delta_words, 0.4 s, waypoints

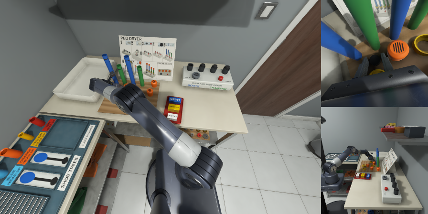R -310 614 605, 24 71 66, 94 0 -34, 39. Base. Head 0 56. Camera 643, 0 83 56, 100 0 0

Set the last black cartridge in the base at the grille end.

R up 1 tipaway 0 B500501500
